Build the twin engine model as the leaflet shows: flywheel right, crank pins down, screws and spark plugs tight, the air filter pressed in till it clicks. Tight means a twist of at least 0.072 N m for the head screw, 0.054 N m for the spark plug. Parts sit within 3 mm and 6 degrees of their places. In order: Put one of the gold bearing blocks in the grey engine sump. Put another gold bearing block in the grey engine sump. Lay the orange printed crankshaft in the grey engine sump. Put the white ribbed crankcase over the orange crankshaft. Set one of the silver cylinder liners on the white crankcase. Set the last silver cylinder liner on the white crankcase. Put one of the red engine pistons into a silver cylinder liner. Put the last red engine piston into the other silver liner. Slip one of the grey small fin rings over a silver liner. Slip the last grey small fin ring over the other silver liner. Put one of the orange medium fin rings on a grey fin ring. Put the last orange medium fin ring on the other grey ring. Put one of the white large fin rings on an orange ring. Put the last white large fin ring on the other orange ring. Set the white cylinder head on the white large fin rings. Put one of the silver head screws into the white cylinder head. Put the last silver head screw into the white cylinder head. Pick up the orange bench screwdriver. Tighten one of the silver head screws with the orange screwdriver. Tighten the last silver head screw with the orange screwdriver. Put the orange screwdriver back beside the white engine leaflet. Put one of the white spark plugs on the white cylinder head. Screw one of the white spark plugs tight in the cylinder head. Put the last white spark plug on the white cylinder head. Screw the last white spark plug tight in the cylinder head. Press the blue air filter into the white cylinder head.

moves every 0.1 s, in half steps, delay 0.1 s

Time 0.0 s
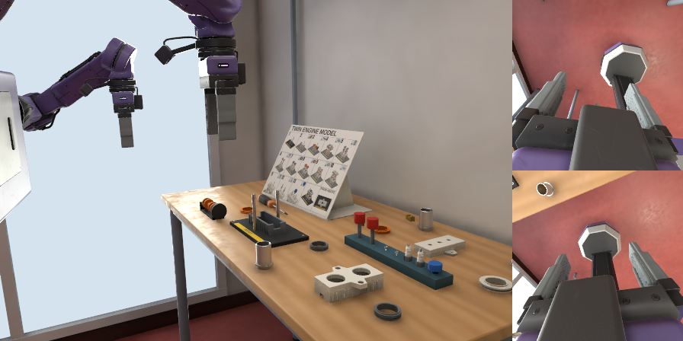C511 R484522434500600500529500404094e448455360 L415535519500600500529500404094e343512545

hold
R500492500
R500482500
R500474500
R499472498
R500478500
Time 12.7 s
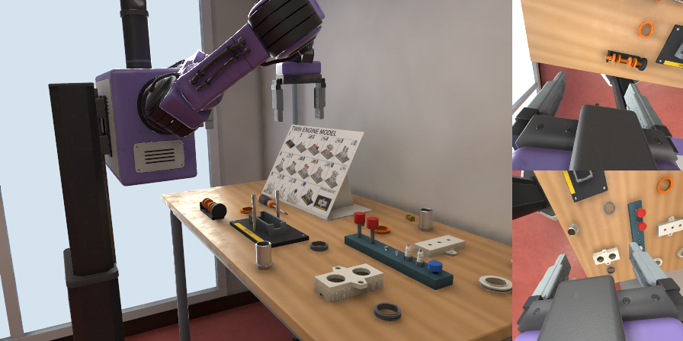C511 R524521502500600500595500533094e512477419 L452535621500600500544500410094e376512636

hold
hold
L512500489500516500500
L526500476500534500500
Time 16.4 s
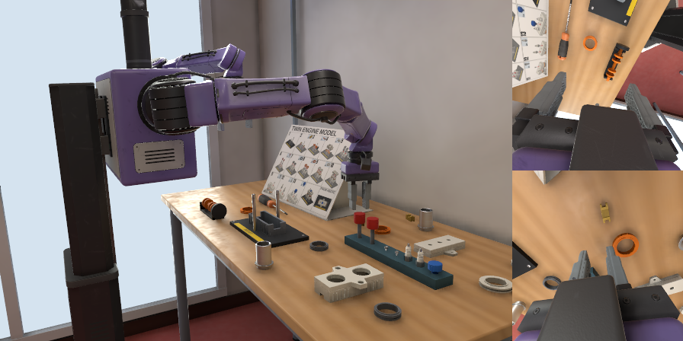C511 R571591542499600499599501513028e532510474 L481534591500600500417500445094e411485638

R509512508
hold
hold
hold
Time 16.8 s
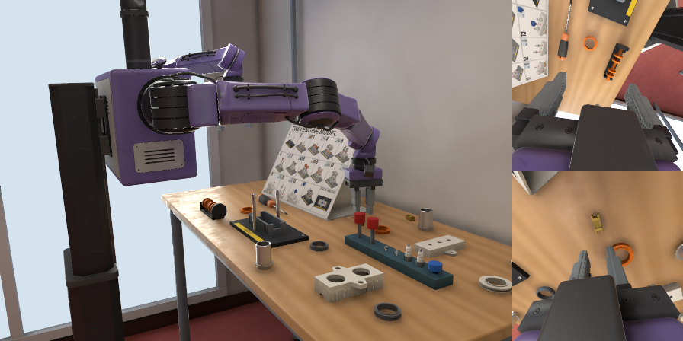C511 R573594543500600500599500513028e532511476 L481534591500600500417500445094e411485638

B504500500
B515500500
B530500500
B544500501
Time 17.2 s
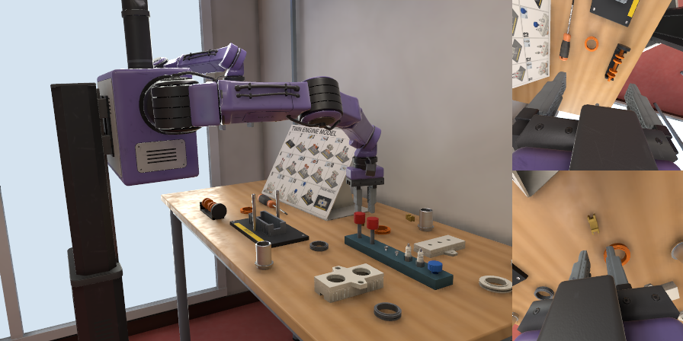C511 R577593545501600500599499512028e537511478 L485533593501600501416501445094e417485641

B554500502
L509504504498500501500 B559500502
B558500501
B551500501
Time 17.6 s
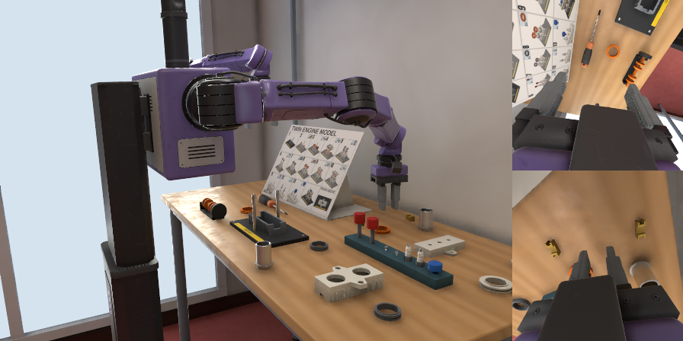C511 R599594556500600500599500512028e558511488 L508534605500600500417500445094e437485651

B540500501
B526500501
hold
hold
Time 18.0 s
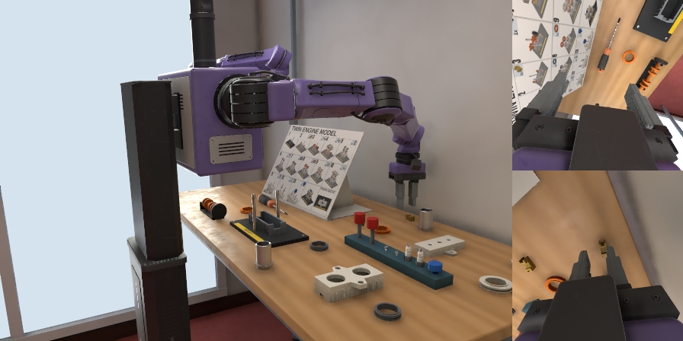C511 R610595563500600500599500513028e569511494 L518534610500600500417499445094e448485656

L491496496
hold
hold
hold
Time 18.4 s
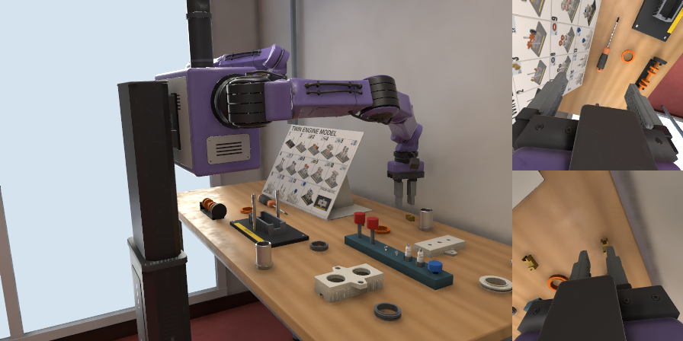C511 R609594562500600500599500513028e569511494 L517534610500600500417500445094e447485656

hold
hold
R506508494500496500500
R515524489500494500500
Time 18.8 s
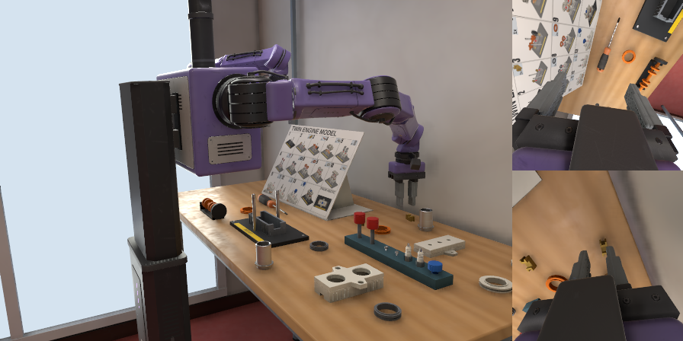C511 R610594561500600500599500514028e569511494 L517534609500600500417500445094e447485656

R519542489500494500500
R516552491500494500500
R509548495
R502538496
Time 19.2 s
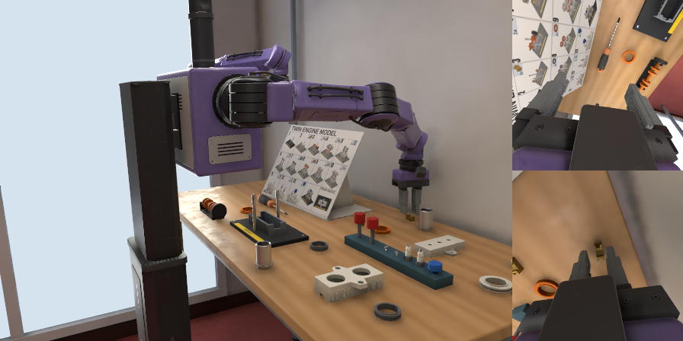C511 R612603560500600500599500517028e568516496 L517534610500600500417500445094e447485656

R500522500
hold
R500504500
hold
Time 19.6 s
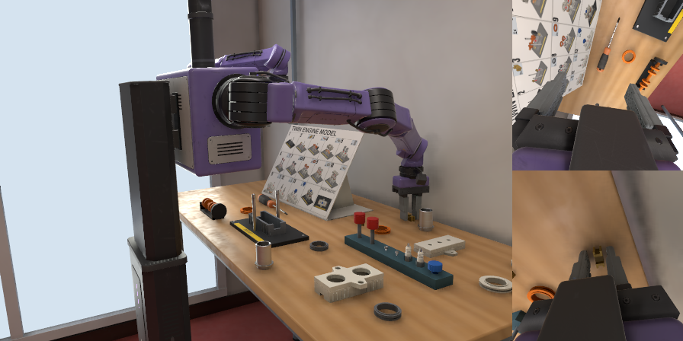C511 R612605560500600500599500517028e567517496 L517534610500600500417500445094e447485656

hold
hold
R500498500500500500472
hold
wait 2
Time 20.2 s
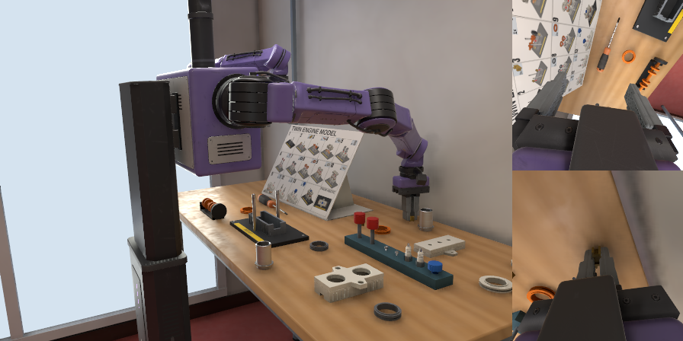C511 R612605560500600500599500517012e567517496 L517534610500600500417500445094e447485656

R498486501
R498464501
R487432498500504500500e510460469
R471400494500512500500
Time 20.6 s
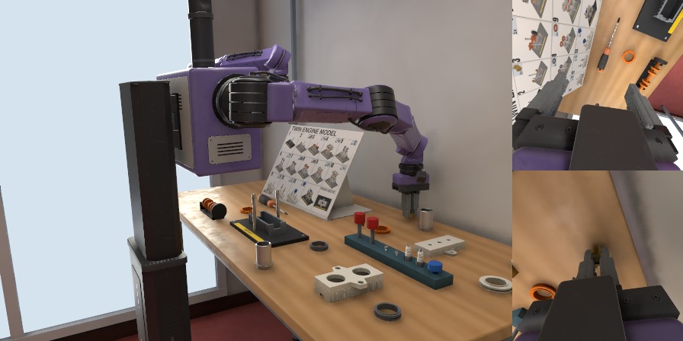C511 R612600560501600500599499517012e568514495 L517534610500600500417500445094e447485656

R441390490500522500500
R406402485501534502500
R374432482499544503500e500420440
R354460482499550503500e494430450
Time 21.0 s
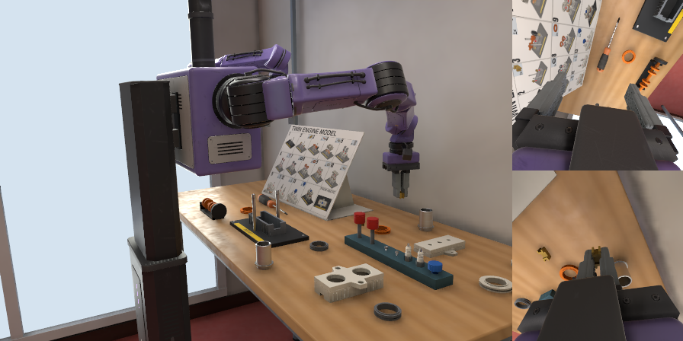C511 R596582558501600501600499496012e570500484 L517534609500600500417500445094e447485656

R346480485498554504500e491440468
R342490489499556503500e489444488
R341492497499556503500e485444506
R341492504499556503500e483448523
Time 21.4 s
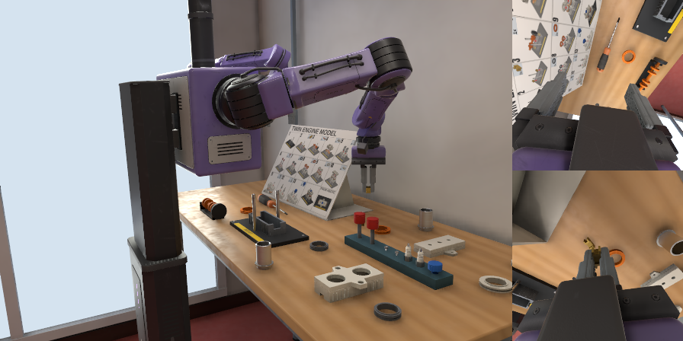C511 R573580556501600501595499469012e568490480 L517534609500600500417500445094e447485656

R342492510499556503500e478448542
R342494514499556503500e474448559
R343494519499556503500e467446572
R342492522501556502500e458448584
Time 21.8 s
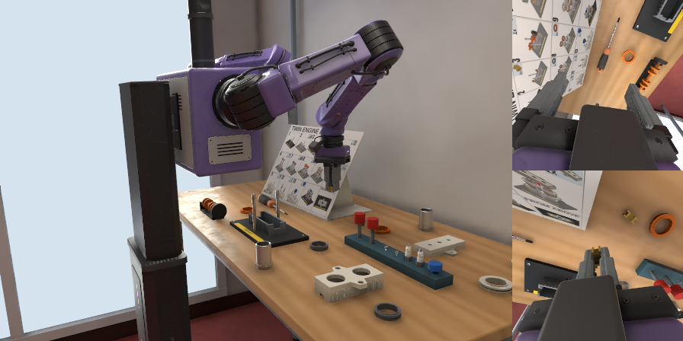C511 R547579559501600500580499440012e564481489 L517534610500600500417500445094e447485656

R343492523501556502500e448448590
R343492523501556502500e437450596
R352506520501552502500e434462598
R369526517501546502500e434480598
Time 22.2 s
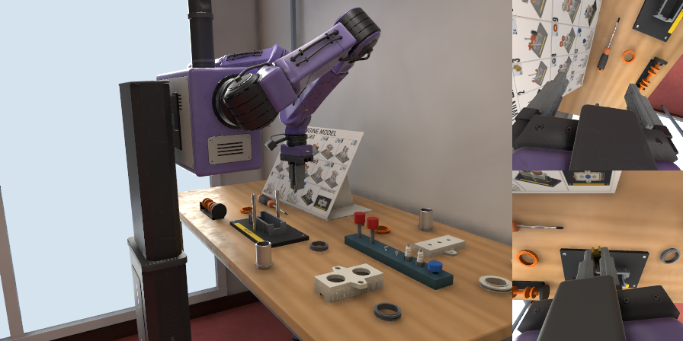C511 R518578563501600500554500416012e554472505 L517534610500600500417500445094e448485656

R404544514501534502500
R442550508501520502500
R475540505501510502500
R491524501
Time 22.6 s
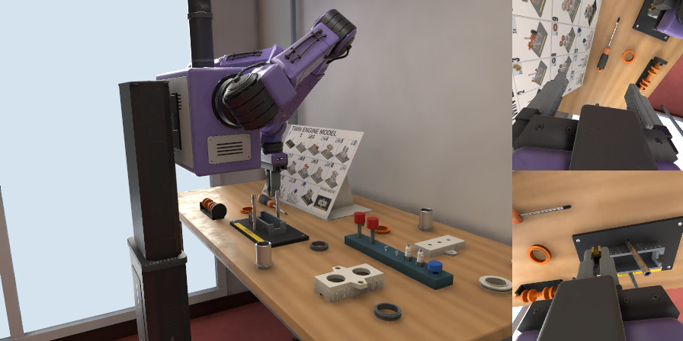C511 R509585565501600500544500410012e546472517 L517534610500600500417500445094e447485656

hold
hold
R500500500
hold
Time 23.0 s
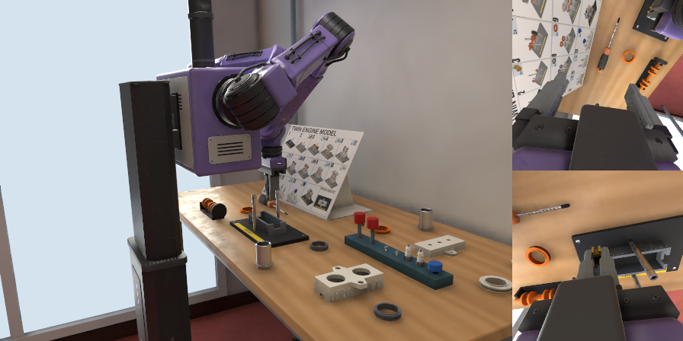C511 R508586565500600500543500410012e546473518 L517534610500600500417500445094e447485656

hold
hold
B496500500
B484500500
B471500500
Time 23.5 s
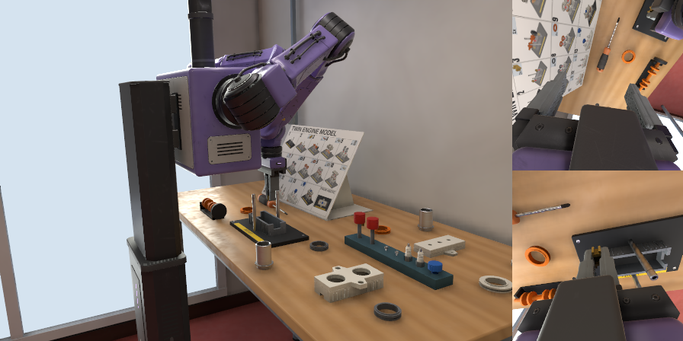C511 R507587564500600500543500410012e544473517 L516534609500600500417500445094e445485655

B465500500
B471500500
B485500500
hold
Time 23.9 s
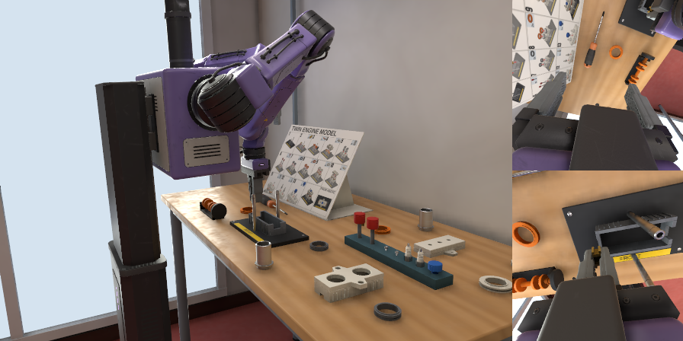C511 R494586558501600501543500410012e534473512 L502533602501600500417501445094e435485650

hold
hold
hold
hold
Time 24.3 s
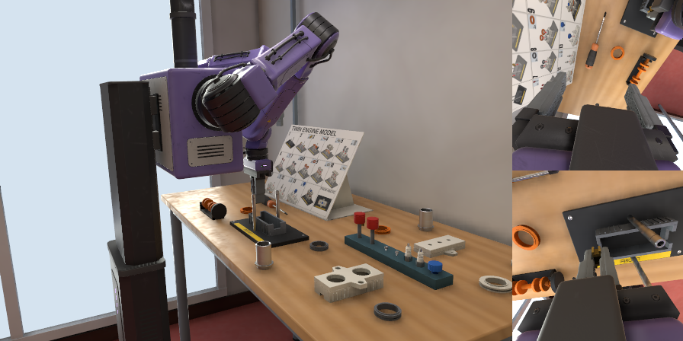C511 R496586559500600500543500410012e534473512 L505534604500600500417500445094e435485650

hold
hold
hold
R503490501
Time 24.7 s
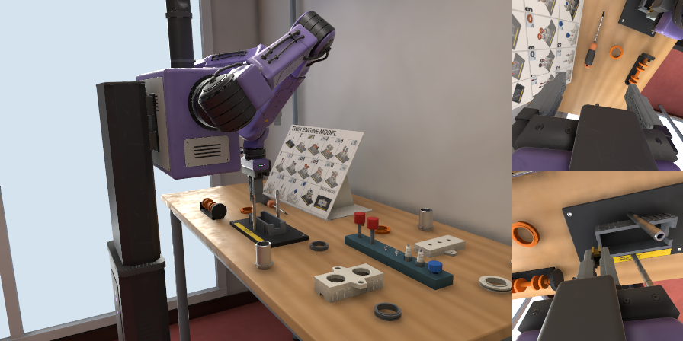C511 R497587559500600500543500410012e534473512 L505534604500600500417500445094e435485650

R499482498
R499502498500500500500
R500532500
R503548501
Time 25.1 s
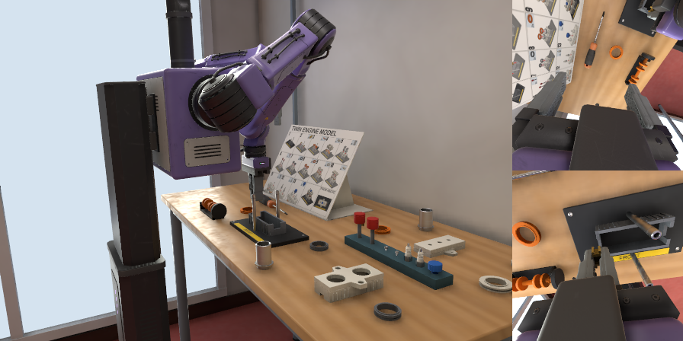C511 R496587559500600500543500410012e534473512 L505534603500600500417500445094e435485650

R504540502e502526520
R501522502e503516510
hold
R499502498
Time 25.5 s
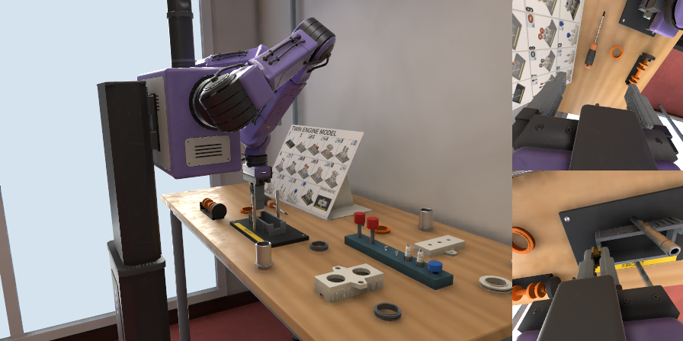C511 R497592559500600500543500410012e534476515 L505534604500600500417500445094e435485650

hold
hold
hold
R499502498495500496500
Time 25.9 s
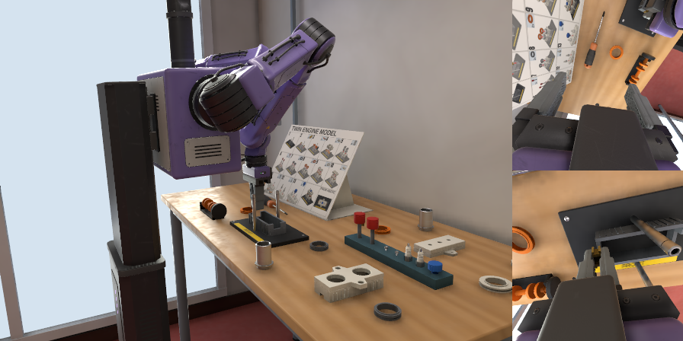C511 R497592559500600500543500410012e534476515 L505534604500600500417500445094e435485650

R497502495488500486500e470498529
R494504494480500477500e462508542
R496506498478500474500e466520545
R498508501483500478500e480530537
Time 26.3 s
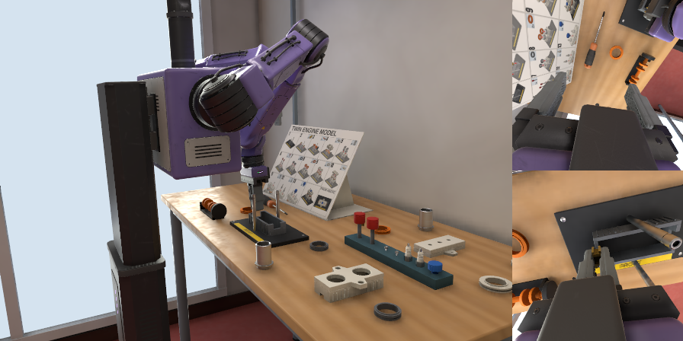C511 R496593558510599491543488410012e529477520 L505534604500600500417500445094e435485650

R501506502489500485500e496528521
R502504499
R501504495e514516496
R500502493e518514492
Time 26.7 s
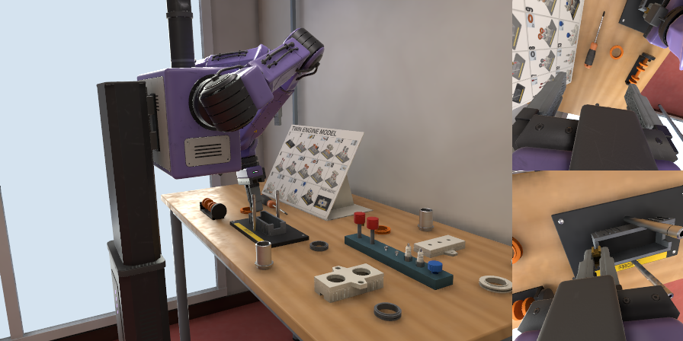C511 R496593558516598486541481411012e529481523 L505534604500600500417500445094e435485650

R498504492e521520493
R496504493501500502500e516520496
R498504497502500503500
R498504497507500508500
